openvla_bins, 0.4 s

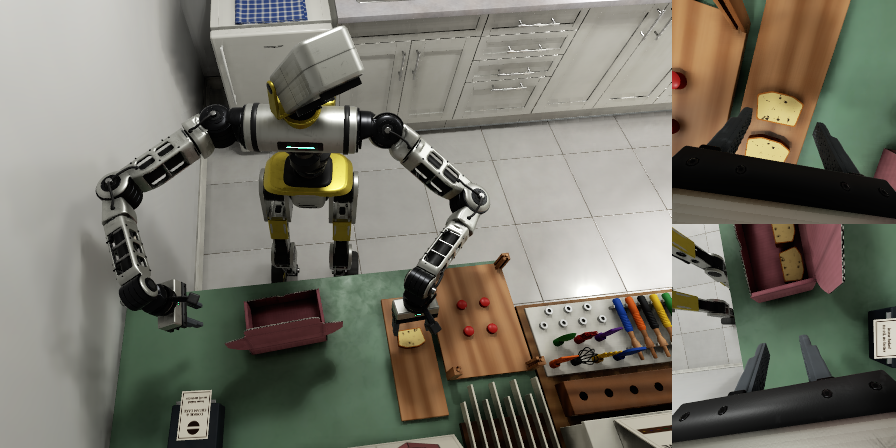R -355 232 1107, 33 41 85, 19 86 -48, 40. L 207 286 1188, 3 70 72, -98 14 -10, 79. Base. Camera 1266, 1 -49 -87

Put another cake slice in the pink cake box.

128 128 128 128 128 128 92 133 133 133 128 128 128 183 128 128 128
